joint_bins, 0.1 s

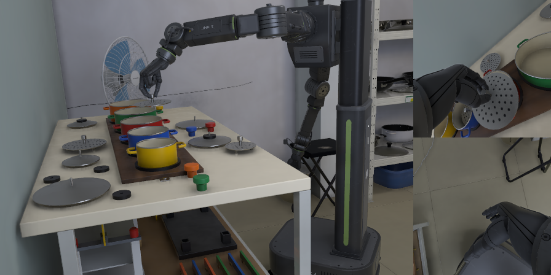R joints 7 22 -56 24 131 -12 26, 274 -278 441, 27 73 -63, 10 -67 -73, 81, tips 13 -10 103, 18 89 104, 3 90 105, -11 90 102, -24 88 86. L joints 72 100 -78 88 68 -57 46, 393 670 1005, 0 0 -100, -64 -76 0, 8, tips 13 -28 104, 20 -49 105, 5 -49 105, -9 -35 47, -18 -35 43. Torso joints 729. Base. Camera -422 1741 1177, 49 -84 -24, -87 -49 -6

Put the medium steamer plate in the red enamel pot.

128 127 131 127 129 127 125 255 128 128 128 128 128 128 128 128 128 128 128 128 128 128 128 128 129 128 130 127 127 129 0 128 128 128 128 128 128 128 128 128 128 128 128 128 128 128 128 128 129 128
